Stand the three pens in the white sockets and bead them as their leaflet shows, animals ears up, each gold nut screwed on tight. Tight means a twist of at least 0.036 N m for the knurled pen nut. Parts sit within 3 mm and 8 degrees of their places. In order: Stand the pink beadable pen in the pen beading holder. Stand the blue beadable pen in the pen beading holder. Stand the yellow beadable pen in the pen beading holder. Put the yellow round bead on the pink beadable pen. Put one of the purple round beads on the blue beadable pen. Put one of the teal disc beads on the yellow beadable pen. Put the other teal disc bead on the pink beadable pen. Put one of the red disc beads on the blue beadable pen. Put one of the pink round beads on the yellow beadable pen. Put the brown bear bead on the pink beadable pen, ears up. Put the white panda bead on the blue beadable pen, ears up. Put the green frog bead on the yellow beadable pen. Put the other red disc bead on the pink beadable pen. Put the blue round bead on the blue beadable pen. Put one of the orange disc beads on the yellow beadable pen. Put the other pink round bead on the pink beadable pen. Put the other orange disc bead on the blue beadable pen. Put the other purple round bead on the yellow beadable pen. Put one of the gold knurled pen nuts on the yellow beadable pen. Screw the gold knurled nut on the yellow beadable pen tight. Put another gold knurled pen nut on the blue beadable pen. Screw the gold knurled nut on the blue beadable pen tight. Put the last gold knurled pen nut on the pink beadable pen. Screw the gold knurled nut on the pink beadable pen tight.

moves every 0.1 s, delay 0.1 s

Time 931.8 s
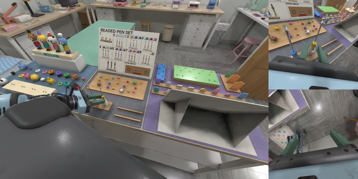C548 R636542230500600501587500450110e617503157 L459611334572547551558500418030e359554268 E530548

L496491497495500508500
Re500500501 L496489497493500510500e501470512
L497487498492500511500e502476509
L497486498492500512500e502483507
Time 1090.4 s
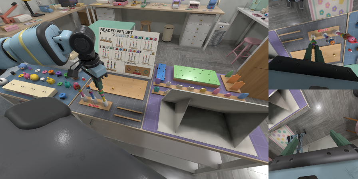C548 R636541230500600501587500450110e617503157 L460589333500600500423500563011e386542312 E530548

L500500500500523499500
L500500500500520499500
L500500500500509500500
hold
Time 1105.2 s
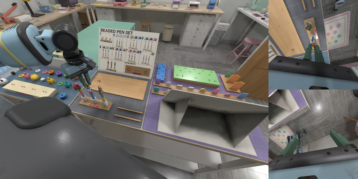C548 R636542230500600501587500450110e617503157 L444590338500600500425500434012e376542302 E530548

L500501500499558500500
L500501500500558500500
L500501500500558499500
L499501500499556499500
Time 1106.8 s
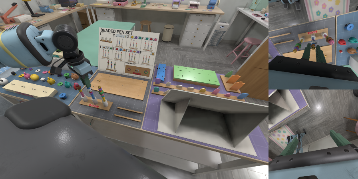C548 R636542230500600501587500450110e617503157 L444590338500600500421500561019e376543302 E530548

L500500501500446500500
L500500500501442501500
L500500500501442501500e500497501
L501500500500442501500
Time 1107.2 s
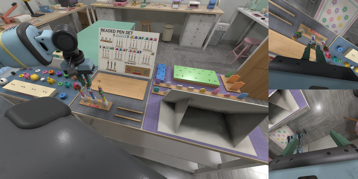C548 R636542230500600501587500450110e617503157 L444590338500600500401500487019e376543302 E530548

L500499500500442500500
L500500500500442500500
L500500500500442501500
L500500500500443501500
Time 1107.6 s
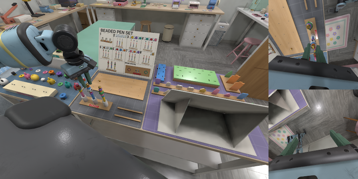C548 R636542230500600501587500450110e617503157 L444590338500600500445500416019e376543302 E530548

L500500500501443501500
L500500500501442501500
L500500500500442500500
L500500500500442500500
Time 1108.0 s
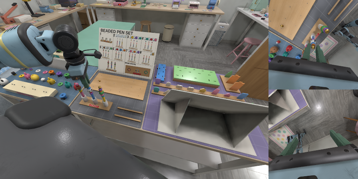C548 R636542230500600501587500450110e617503157 L444590338500600500527500404019e376543302 E530548

L500500500500442501500
Re499500500 L500500500500442501500e500497500
L500500500500442500500
L500499500501442500500
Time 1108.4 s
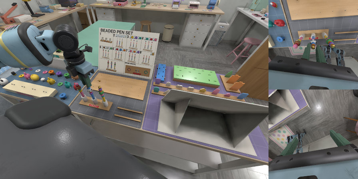C548 R636542230500600501587500450110e617503157 L444590338500600500590500457019e376542302 E530548

L500500500501443501500
L500500500500443501500
L500501500500442500500
L500500500501442500500
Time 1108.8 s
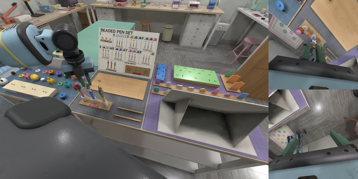C548 R636542230500600501587500450110e617503157 L444589338500600500592500540019e376542302 E530548

L500500500500443501497
L500500500500459500500
L500500500500482500500
L500500500500496500497
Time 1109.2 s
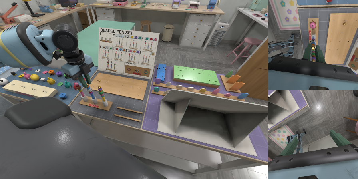C548 R636542230500600501587500450110e617503157 L444590338500600500546500589016e376543302 E530548

hold
L500500500500501500497
hold
hold
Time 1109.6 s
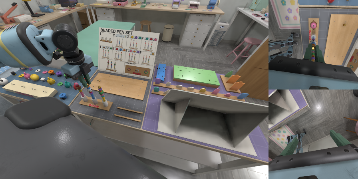C548 R636542230500600501587500450110e617503157 L444589338500600500545500589012e376543302 E530548

hold
L500500500500517500500
L500500500500540500500
L500500500500554500500
L500500500500557499500
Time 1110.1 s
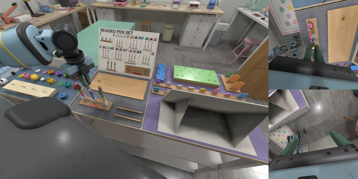C548 R636542230500600501587500450110e617503157 L444589338500600500568500573012e376543302 E530548

L500500500499558499500e499497500
L500500500499558500500
L501500500500558500500
L500501500500558499500
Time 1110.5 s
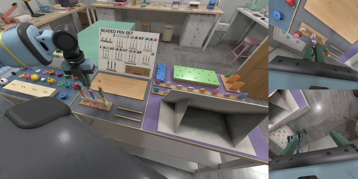C548 R636542230500600501587500450110e617503157 L444590338500600500600500497012e376543302 E530548

L500500500499558499500
L500500500499557500500
L500501500500557500500
L500501500500558499500
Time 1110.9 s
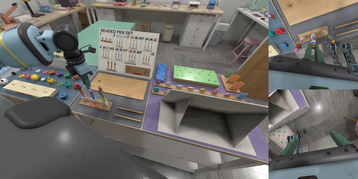C548 R636542230500600501587500450110e617503157 L444590338500600500564500423012e376543302 E530548

L500501500499558499500
L500501500499558499500
L500501500500558500500
Re499500500 L500501500500557500500e499497500
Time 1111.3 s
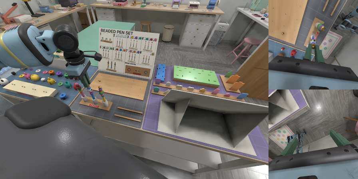C548 R636542230500600501587500450110e617503157 L444590338500600500483500401012e376543302 E530548

L500501500500557499500
L500500500499558499500
L500500500499558500500
L500500500500558499500
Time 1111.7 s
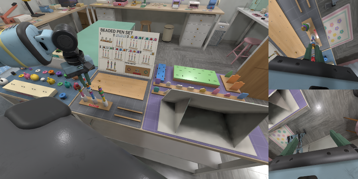C548 R636542230500600501587500450110e617503157 L444590338500600500415500448012e376542302 E530548

L500500500500558499500
L500500500500558499500
L500500500500558499500
L500500500500543500500
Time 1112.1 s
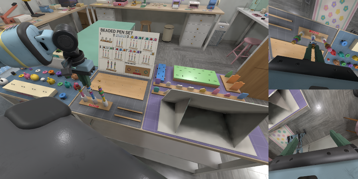C548 R636542230500600501587500450110e617503157 L444590338500600500405500530012e376543302 E530548

L500500500500520500500
hold
hold
L500500500500499500507
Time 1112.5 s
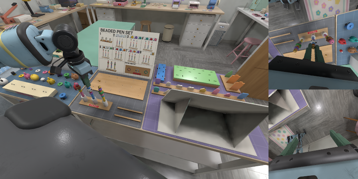C548 R636542230500600501587500450110e617503157 L444590338500600500424500565012e376543302 E530548

hold
hold
L500500500500486500500
L500500500500463500500
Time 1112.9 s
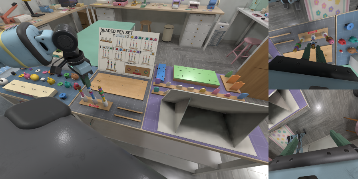C548 R636542230500600501587500450110e617503157 L444590338500600500423500564019e376543302 E530548

L500500500500447500500
L500500500500442501500
L500500500500442501500e500497501
Re502504500 L500500500501442501500
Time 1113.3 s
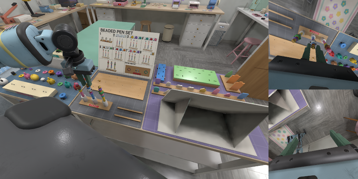C548 R636542230500600501587500450110e617503157 L444590338500600500400500502019e376543302 E530548

L500500500501442501500
L500501499500443500500
L500499500500443500500
L500500500500442501500
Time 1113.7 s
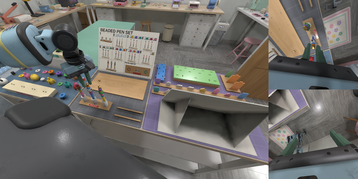C548 R636542230500600501587500450110e617503157 L444589338500600500433500426019e376543302 E530548

L500500501500442501500e500498502
L500500500500442501500
L500499500501442500500
L500500500501442501500
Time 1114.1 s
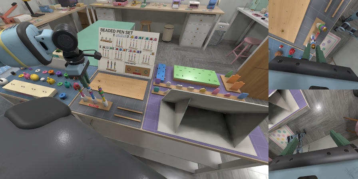C548 R636542230500600501587500450110e617503157 L444589338500600500512500401019e376542302 E530548

L500500500500442501500
L500501500500443500500
L500500500501443500500
L500500500501442501500
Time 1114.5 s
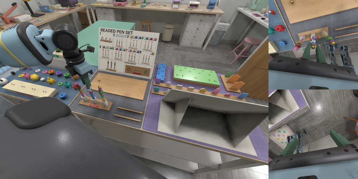C548 R636542230500600501587500450110e617503157 L444589338500600500583500444019e376542302 E530548

L500500500500442501500
L500500500500442500500e499496501
L500500500500442500500
L500500500501442500500
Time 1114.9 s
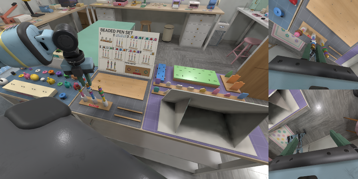C548 R636542230500600501587500450110e617503157 L444590338500600500597500526019e376542302 E530548

L500500500500442500500
L500500500500455500497
L500500500500478501500
L500500500500494500497
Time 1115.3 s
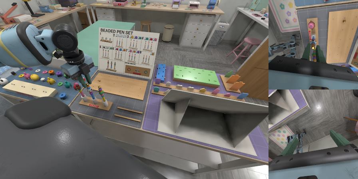C548 R636542230500600501587500450110e617503157 L444590338500600500549500587016e376542302 E530548

L500500500500500500500
L500500500500501500497
hold
hold
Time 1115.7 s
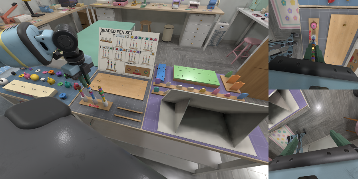C548 R636542230500600501587500450110e618503157 L444590338500600500545500589012e376542302 E530548

hold
L500500500500513500500
L500500500500535500500
L500500500500551499500
L500500500500557499500
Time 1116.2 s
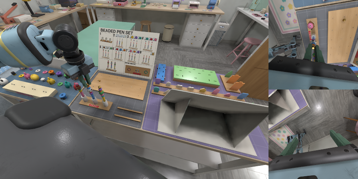C548 R636542230500600501587500450110e617503157 L444590338500600500565500576012e376542302 E530548

L500500500500558499500
L500500500500558500500
L500500500499558500500
L500500500499558500500
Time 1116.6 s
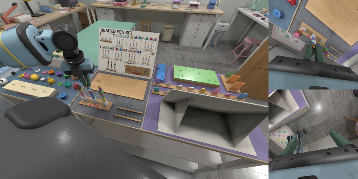C548 R636542230500600501587500450110e618503157 L444590338500600500600500502012e376543302 E530548

L500500500499558499500
L500500499500558499500e499497500
L500500500500557499500
L500500500500557499500
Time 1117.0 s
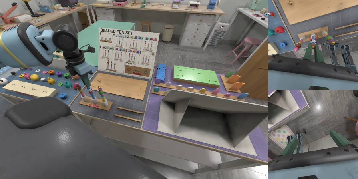C548 R636542230500600501587500450110e618503157 L444590338500600500567500425012e376543302 E530548

L500501500499558500500
L500500500500558500500
L500500500500558499500
L500500500500558499500
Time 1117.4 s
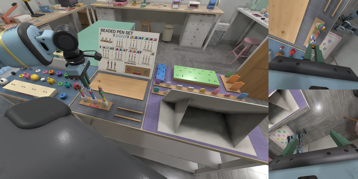C548 R636542230500600501587500450110e617504157 L444590338500600500488500401012e376543302 E530548

L500500500500558500500
L500500500500558500500
L500500500499557500500
L500500500499557500500e499497501
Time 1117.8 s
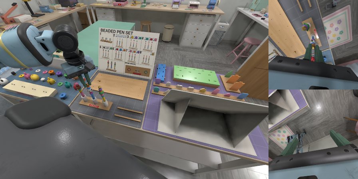C548 R636542230500600501587500450110e617504157 L444590338500600500417500445012e376543302 E530548

L500500500499558499500
L500500500500558499500
L500500500500558499500
L500500500500547499500
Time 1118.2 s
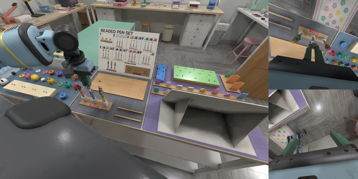C548 R636542230500600501587500450110e618504157 L444590338500600500403500526012e376543302 E530548

L500500500500524500500
L500500500500507500500
hold
hold
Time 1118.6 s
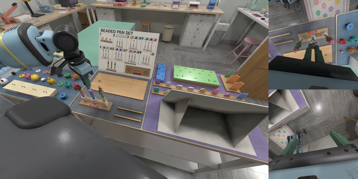C548 R636542230500600501587500450110e618504157 L444590338500600500424500564012e376543302 E530548

L500500500500500500507
hold
hold
hold
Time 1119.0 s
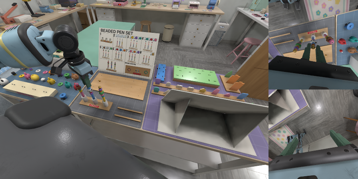C548 R636542230500600501587500450110e618504157 L444590338500600500424500564019e376543302 E530548

L500500500500489500500
L500500500500467500500
L500500500500449500500
L500500500500443501500
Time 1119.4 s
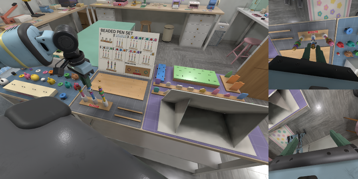C548 R636542230500600501587500450110e618504157 L444590338500600500411500546019e376543302 E530548

L500500500500442501500
L500500500501442501500
L500500500501442501500
L500500500500442500500
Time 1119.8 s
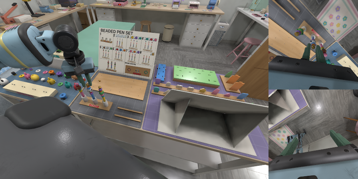C548 R636542230500600501587500450110e618504157 L444590338500600500407500464019e376543302 E530548

L500500500500442500500
L500500500500442501500
L500500500500443501500
L500499500500443501500
